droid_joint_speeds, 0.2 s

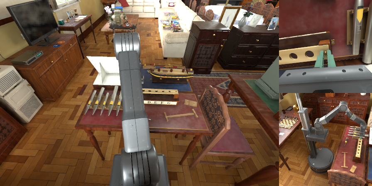R joints -8 60 64 0 56 -166, 683 24 123, 0 0 -100, 10 99 0, 10. Torso joints 509. Base. Head 0 43. Camera -84 0 796, 73 0 -68, 0 -100 0

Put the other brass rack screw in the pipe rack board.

[0.00, 0.03, 0.00, 0.00, -0.03, 0.00, 1.00, 0.000, 0.000, 0.000, 0.00, 0.00, 0.00]
